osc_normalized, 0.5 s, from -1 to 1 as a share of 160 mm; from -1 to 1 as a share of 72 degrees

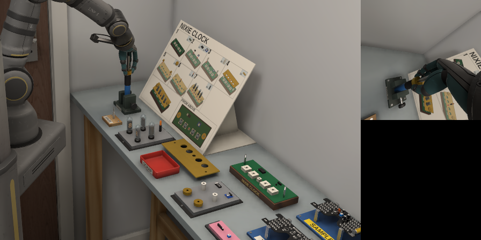R 464 -184 935, -1 -1 -100, 99 -16 -1, 15, tips 14 25 104, 21 53 106, 5 52 105. Camera -1170 -741 1659, 87 20 -46, 25 -97 6

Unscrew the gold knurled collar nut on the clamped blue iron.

[0.003, 0.001, 0.002, 0.005, -0.006, 0.807, 0.99, 0.000, 0.000, 0.000, 0.000, 0.000, 0.000, 0.000, 0.000, 0.000]
